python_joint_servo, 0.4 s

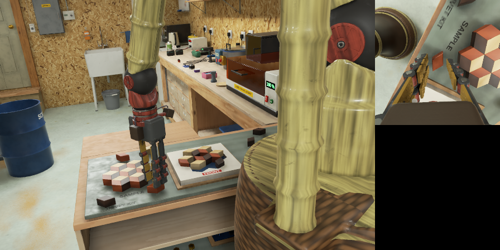R joints -16 21 41 98 0 20 -89, 493 137 63, 0 0 -100, 96 26 0, 38. Torso joints 389. Base. Camera -220 449 499, 80 -49 -35, -55 -83 -7
arm.servo_j([-0.285, 0.365, 0.719, 1.707, 0.002, 0.349, -1.555])
arm.gripper.move(0.038)
torso.move(0.389)
base.move(0.000, 0.000, 0.000)

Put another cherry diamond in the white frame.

arm.servo_j([-0.284, 0.390, 0.731, 1.694, 0.012, 0.322, -1.572])
arm.gripper.move(0.017)
